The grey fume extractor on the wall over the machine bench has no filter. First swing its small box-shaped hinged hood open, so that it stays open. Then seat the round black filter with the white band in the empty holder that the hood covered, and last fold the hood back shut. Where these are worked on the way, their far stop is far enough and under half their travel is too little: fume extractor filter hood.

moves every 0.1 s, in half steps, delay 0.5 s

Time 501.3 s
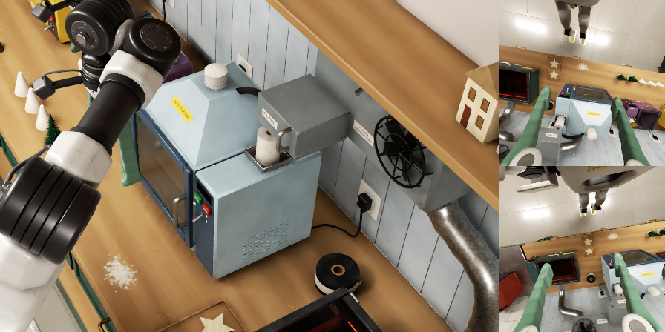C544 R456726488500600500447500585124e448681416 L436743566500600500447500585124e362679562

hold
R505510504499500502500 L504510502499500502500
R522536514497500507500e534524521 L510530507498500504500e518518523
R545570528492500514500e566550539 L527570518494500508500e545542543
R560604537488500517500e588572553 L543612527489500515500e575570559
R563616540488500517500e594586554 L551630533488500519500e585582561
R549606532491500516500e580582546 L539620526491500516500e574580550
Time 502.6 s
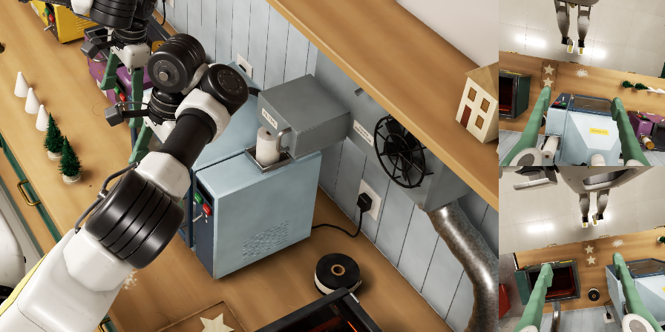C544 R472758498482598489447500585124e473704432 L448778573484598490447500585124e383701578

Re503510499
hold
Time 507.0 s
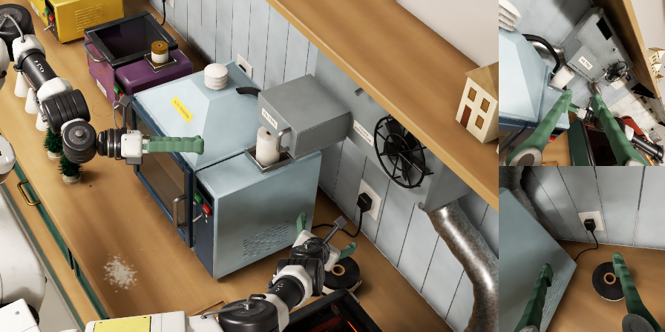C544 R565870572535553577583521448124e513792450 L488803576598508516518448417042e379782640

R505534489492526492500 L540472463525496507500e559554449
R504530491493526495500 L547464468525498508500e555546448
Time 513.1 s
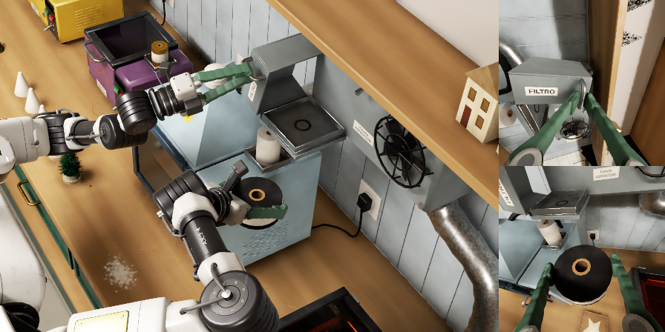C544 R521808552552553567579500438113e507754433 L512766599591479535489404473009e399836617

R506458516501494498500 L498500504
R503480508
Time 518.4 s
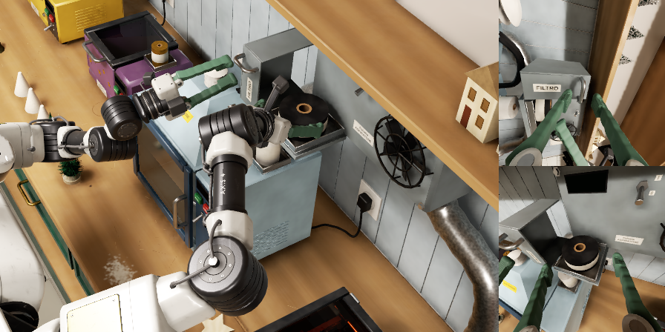C544 R534780572543552574586500450124e504750442 L504768602589476539481403484042e396840616

R509500399 L509498504
R508500405 L509498504
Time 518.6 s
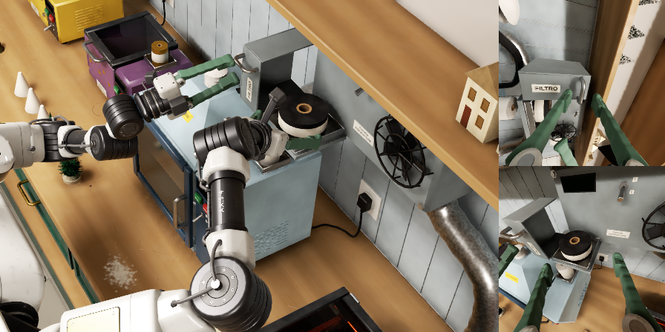C544 R534779561543552574586500450124e505750431 L505768602589476539481403484042e397840616

R507500414 L509498504
R505500428e484512436 L509498504
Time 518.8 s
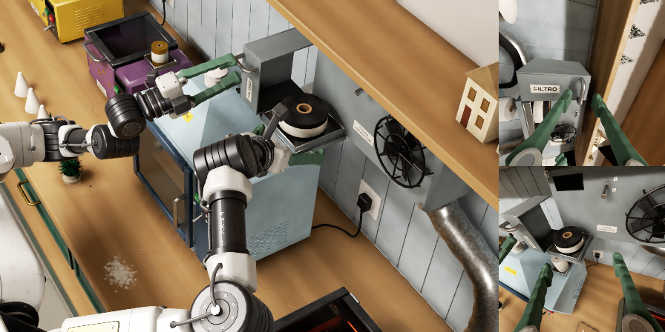C544 R535779550543552574586500450124e506751420 L506768603589476539481403484042e397840616

R504500445e485508450 L509498504
R503500468 L507498505
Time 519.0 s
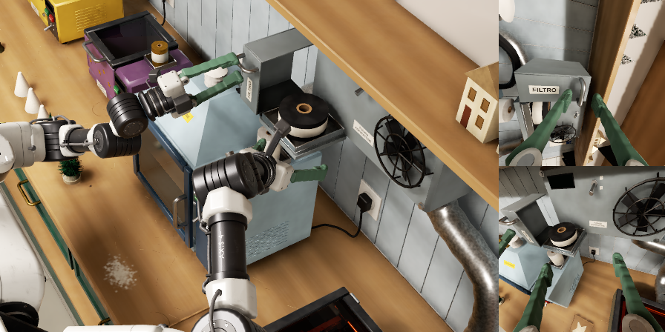C544 R536779539543552574586500450124e505754410 L507767603589476538481403484042e397839616

R501502487
R500500500
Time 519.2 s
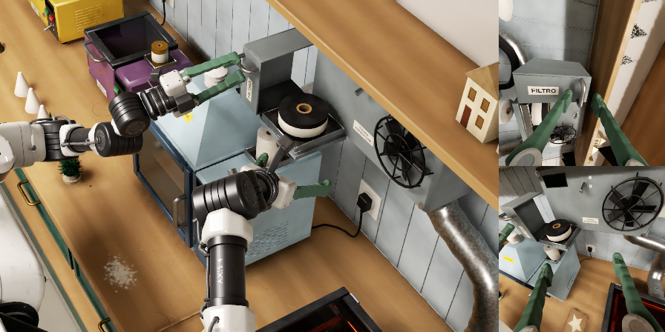C544 R536779529543552574586500450124e504756401 L508767603589476538481403484042e397839616

L500500500500500500460
L500498500500500500460
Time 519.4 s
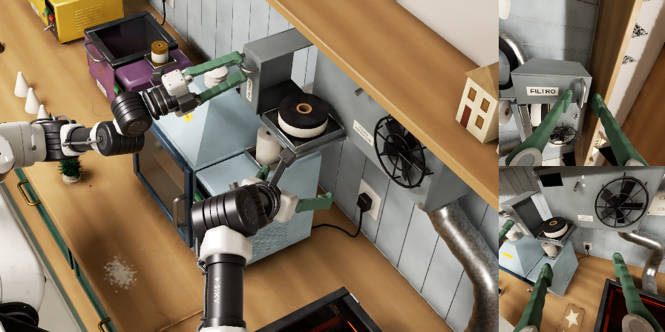C544 R537779522543552574587500450124e502757395 L509767604589476539481403484042e398839616

L500498500500500500460
R501500498 L500500500500500500461
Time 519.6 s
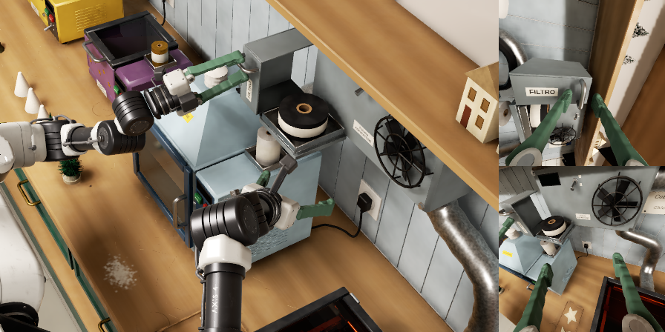C544 R537779521543552574587500450124e502758393 L509767604589476539481403484042e398839616

hold
hold
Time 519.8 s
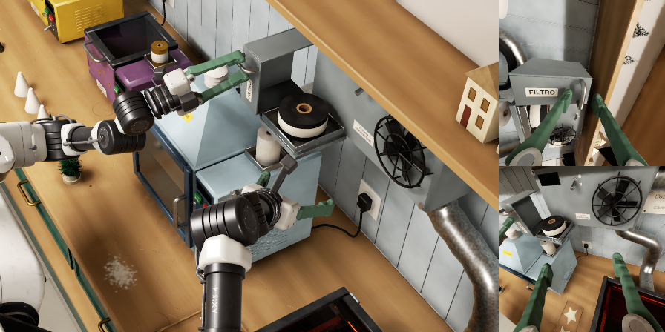C544 R537779521543553574586500450124e502758393 L509767604589476539481403484042e398839616

hold
hold
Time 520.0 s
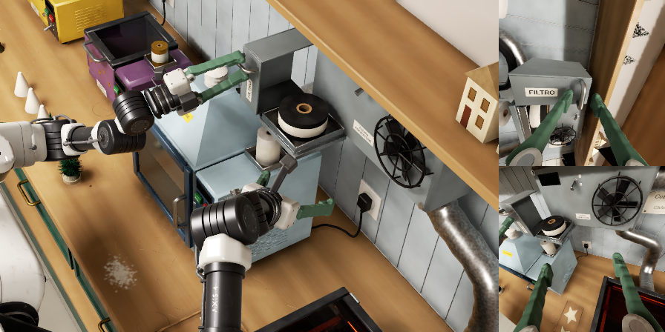C544 R537779521543553574586500450124e502758393 L509767604589476539481403484027e398839616

L503498493507500505500
L509498484516500509500
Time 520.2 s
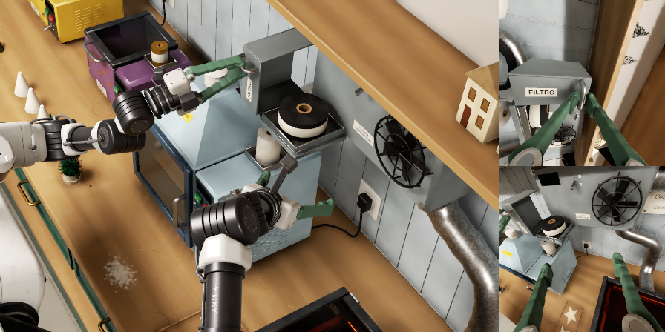C544 R537779521543553574586500450124e502758393 L509767604589476539481403485009e398839616

L516496474522500514500
L520498465527500518500
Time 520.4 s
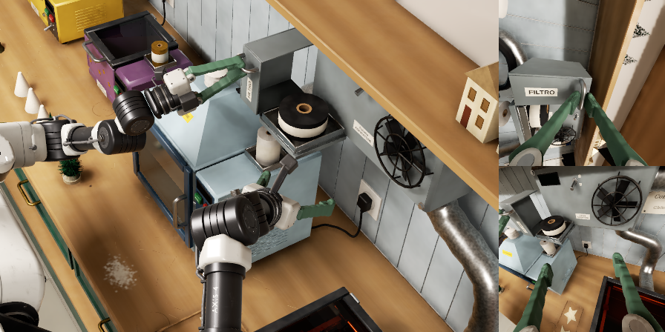C544 R537779521543553574587500450124e502758393 L509767604589476539481403485009e398839616

L523500462532500521500
L524504460534500521500
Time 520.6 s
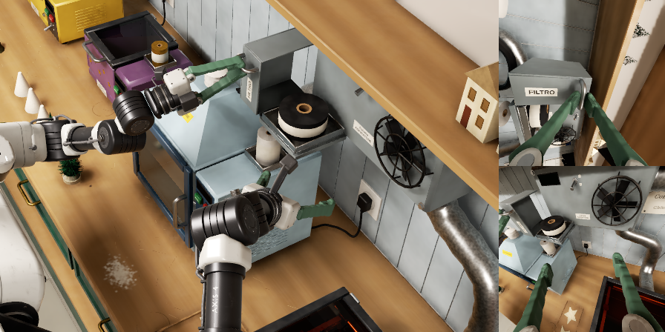C544 R537779521543553574586500450124e502758393 L510767604589477538482403484009e398838616

L524508460534500521500
L524510460534500521500
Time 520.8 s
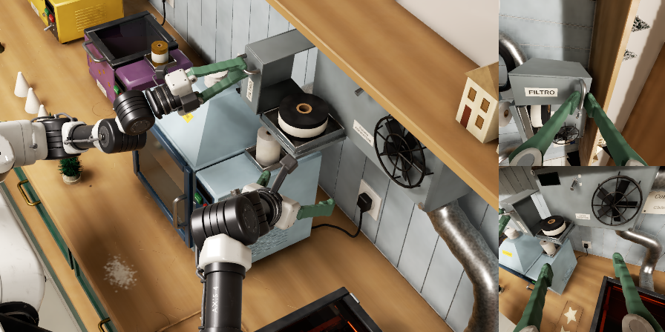C544 R537779521543553573586500450124e502758393 L511766601591478537486404476009e399836616

L523514462534502521500
L523518462532502521500
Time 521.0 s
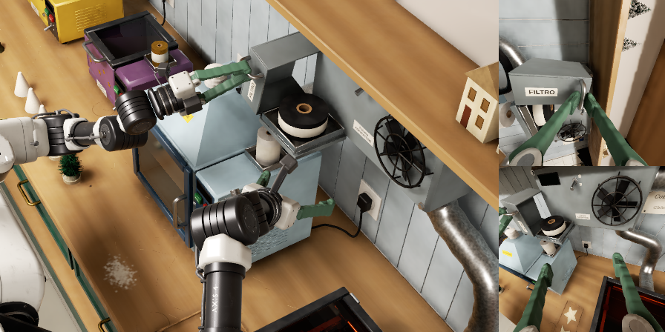C544 R537779521543553573586500450124e502758393 L514766597592481534494406465009e401833617

L522520464532500521500
L520524465534500521500
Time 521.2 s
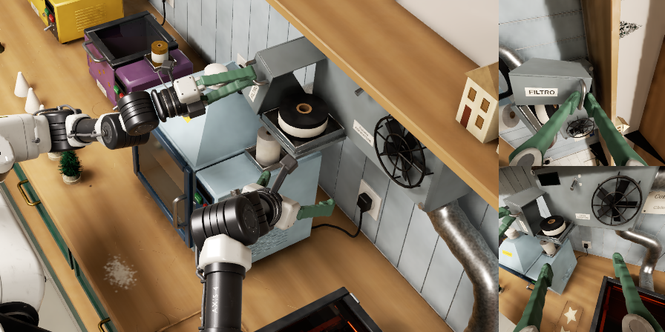C544 R537779521543553574586500450124e502758393 L517766593593484532501411454009e403830617

L519526467532502521500
L518530469532502521500
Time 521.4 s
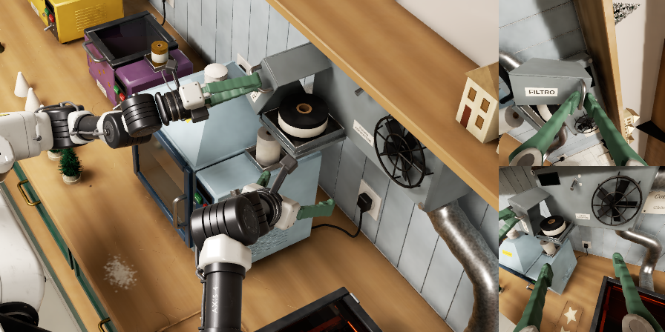C544 R537779521543553573586500450124e502758393 L519768589595488530507418443009e404828617

L516532472532500521500
L516534474532500521500
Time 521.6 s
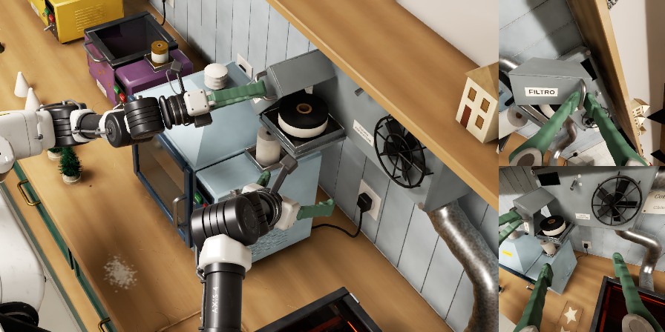C544 R537779521543553573586500450124e502758393 L522770585595491529513427433009e406825616

L513536475532502521500
L511538479532502521500
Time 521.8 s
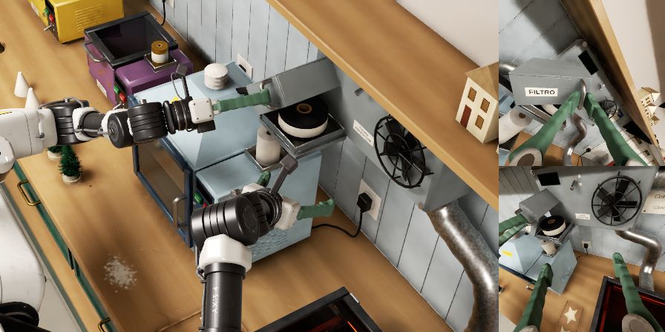C544 R537779521543553573586500450124e502758393 L524772581596495528519437425009e408823616

L510536482529500519500
L506530487523500517500
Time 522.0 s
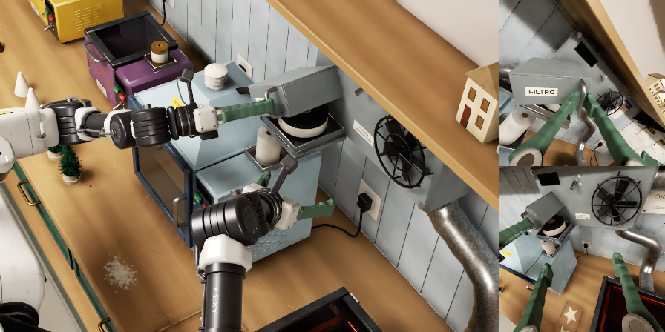C544 R537779521543553574586500450124e502758393 L526776578596499528523448418009e410822615

L504526491519500512500
L503522493517500512500
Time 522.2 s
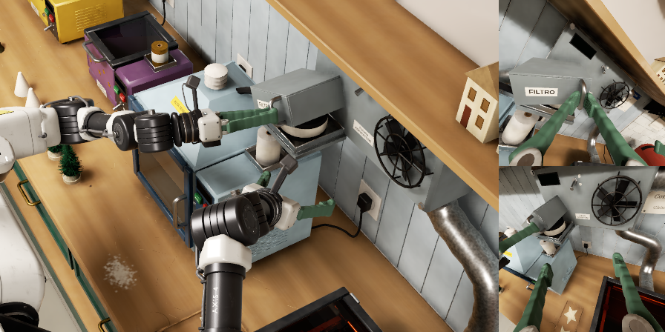C544 R537779521543553574586500450124e502758393 L528779575596503528526461412009e411820613

L502518496513500510500
L499514497510500507500
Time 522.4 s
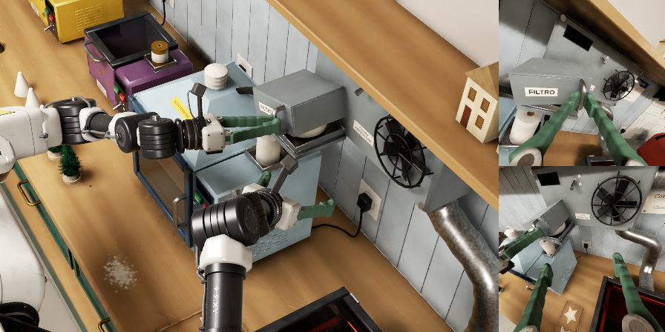C544 R537779521543553574586500450124e502758393 L529783573596506528529473408009e412819612

L499510497507500505500
L498508499505500504500
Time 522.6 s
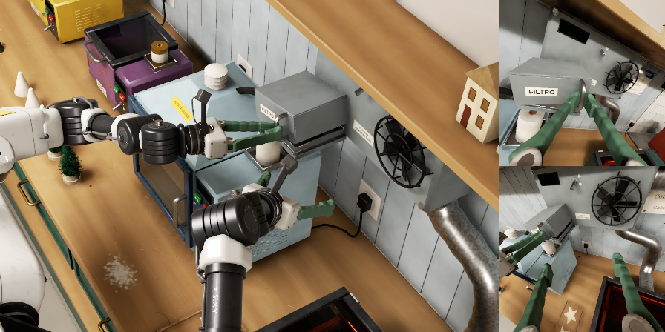C544 R537779521543553574586500450124e502758393 L530786571595509529530482406009e413819612

L498508499505500504500
L498506499505500504500
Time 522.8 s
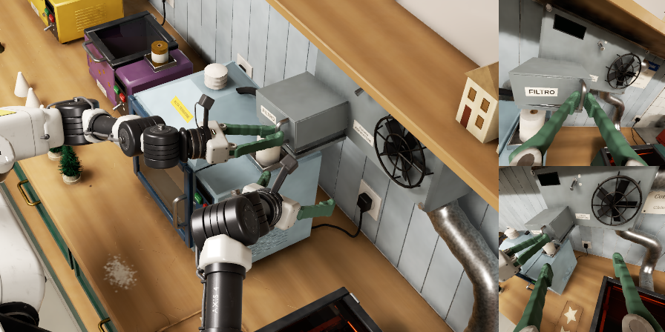C544 R537779521543553574586500450124e502758393 L530788571595511529531488406009e414819611

L498504499
L498504499504500502500
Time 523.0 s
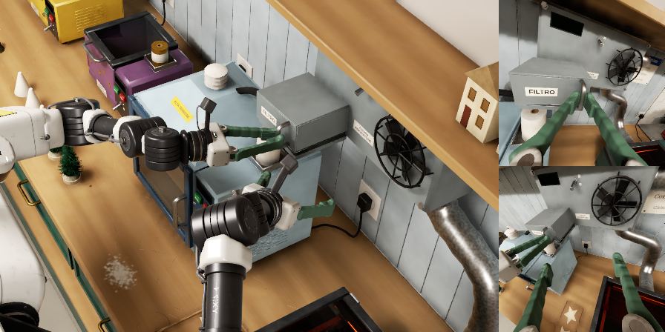C544 R537779521543553574586500450124e502758393 L531790570595512530531492405009e414819611

L498504499504500502500
L498504499504500502500
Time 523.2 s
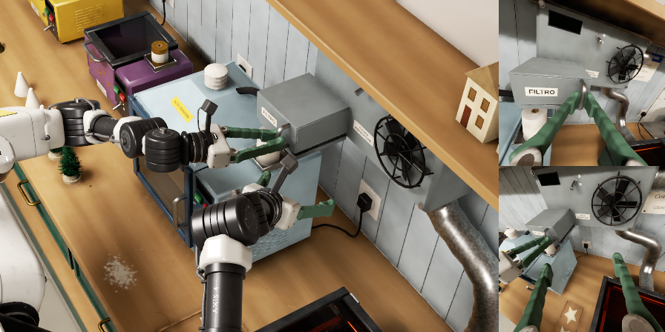C544 R537779521543553574586500450124e502758393 L531790570595512530531495405009e414819610

L498504499
L497504501502500501500
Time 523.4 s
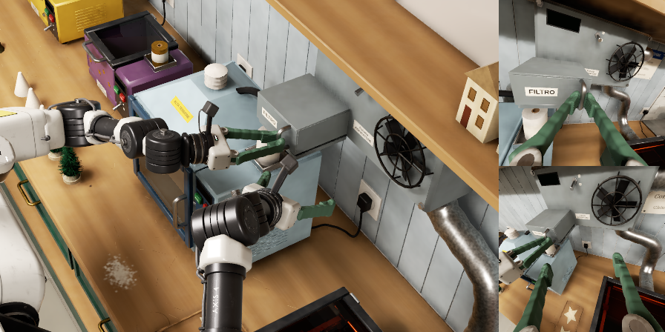C544 R537779521543553574586500450124e502758393 L531791570594513530531496405009e415819610

L497506501
L497508501501500503500
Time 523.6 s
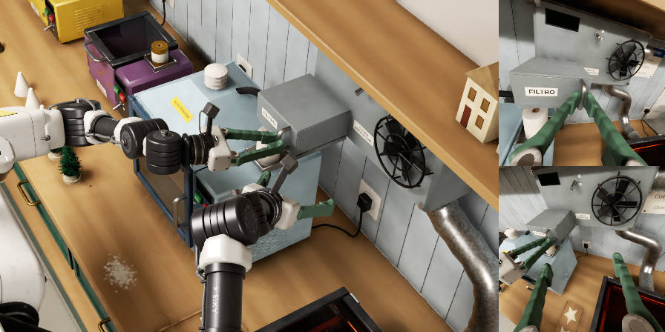C544 R537779521543553574586500450124e502758393 L531792570594513531531498405009e415819610

L497510501
R499500502 L497512501501500503533
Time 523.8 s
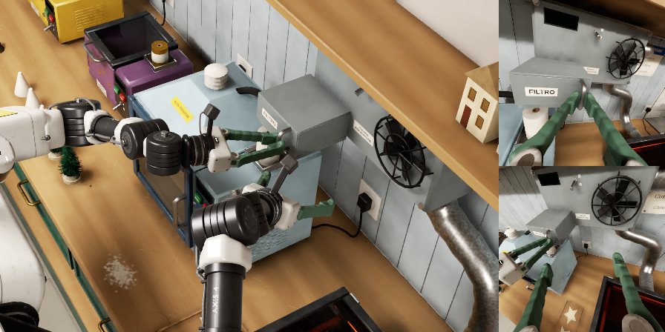C544 R537779521543553574586500450124e502758393 L531792570594513531531500405009e415818610

L497514501
L497516501
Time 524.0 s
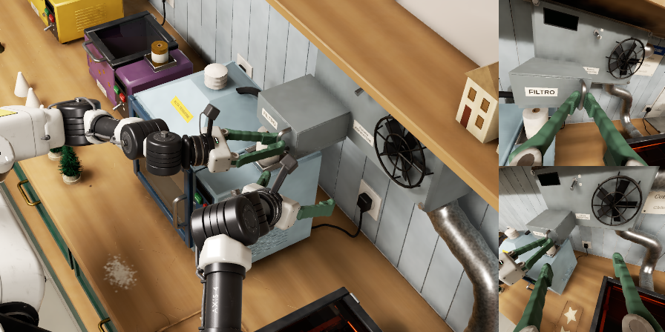C544 R537779521543553574586500450124e502758393 L531792570594513531531500405009e415818610

L498512499
L500500500
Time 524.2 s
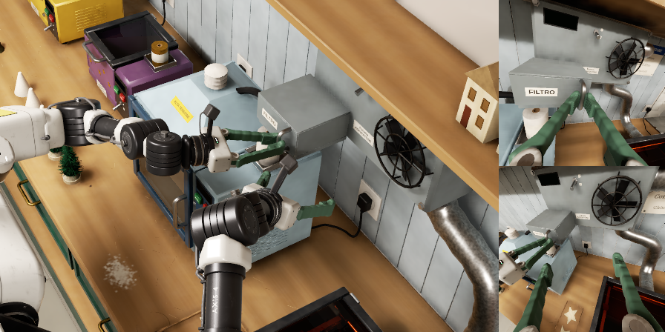C544 R537779521543553574586500450124e502758393 L531792570594513531531500405009e415818610

hold
hold
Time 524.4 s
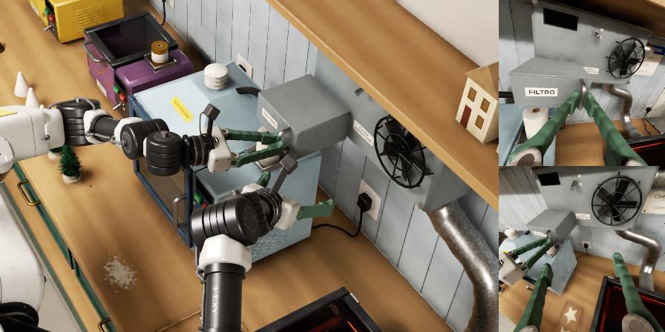C544 R537779521543553574586500450124e502758393 L531793570594514531531501405011e415818610

hold
hold
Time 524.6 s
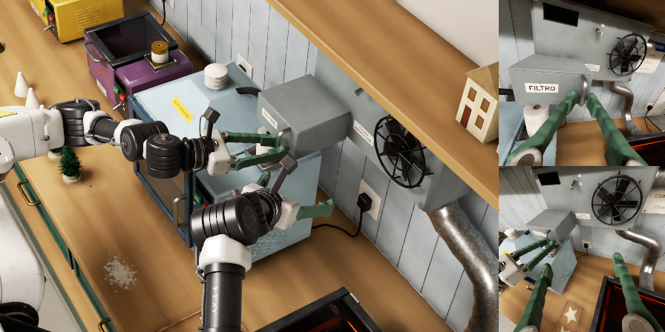C544 R537779521543553574586500450124e502758393 L531794570594514531531501405035e414819611

L474498491500500500528
L445494481
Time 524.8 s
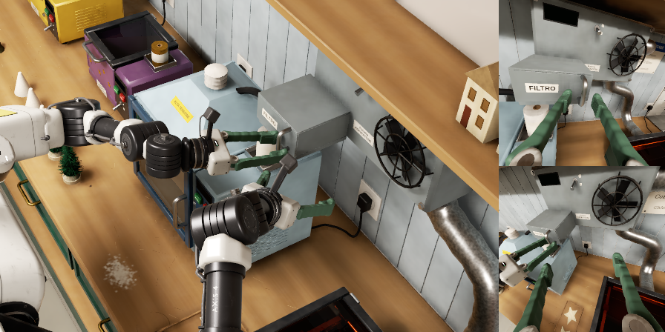C544 R537779521543553574586500450124e502758393 L531795570594514531531501405042e414819611

L423492476
L417492475
L423494477
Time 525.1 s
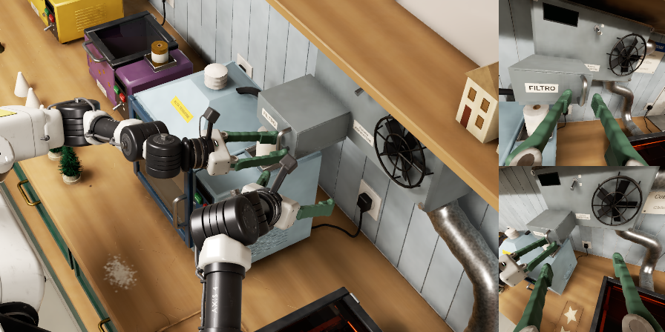C544 R537779521543553574586500450124e502758393 L531795570594514531531501405042e414819611

L437494479e492526494
L454496485e494514498
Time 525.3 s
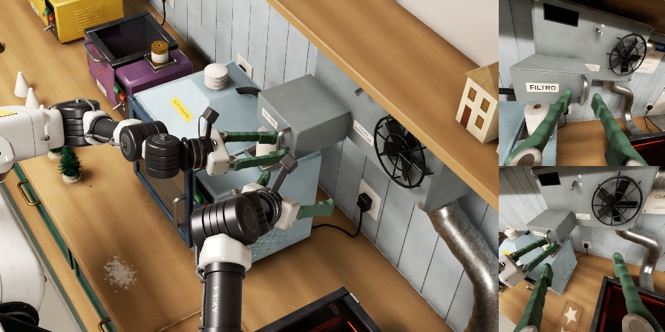C544 R537779521543553574587500450124e502758393 L527794568594514531531501405044e413821611

L470498489e497508497
L485498495e501504498
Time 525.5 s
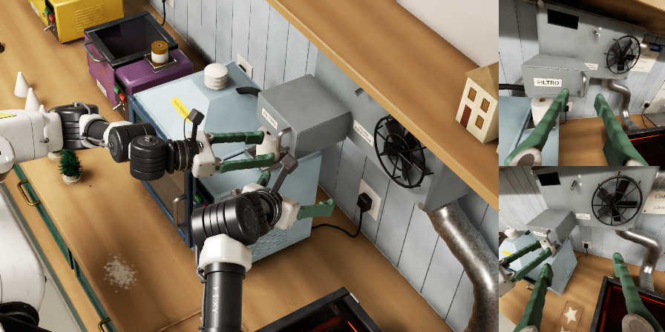C544 R537779521543553574587500450124e502758393 L518793565594514530531501405068e412826610

Le500502500
L500502500500500500500
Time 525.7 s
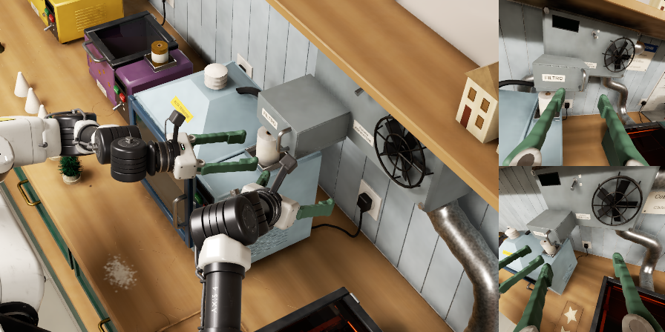C544 R537779521543553574587500450124e502758393 L510793563594514530530501405070e411829609

hold
hold
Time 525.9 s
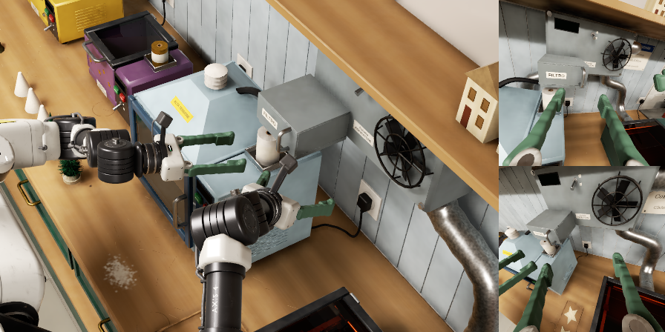C544 R537779521543553574587500450124e502758393 L506792562594514530531501405070e411830609

hold
hold
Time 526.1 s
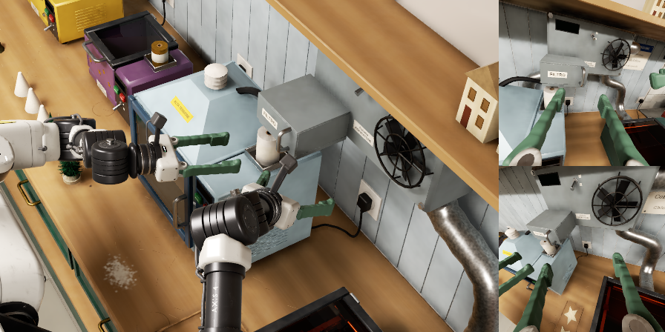C544 R537779521543553574587500450124e502758393 L505792561594514531531501405070e411831608

hold
hold
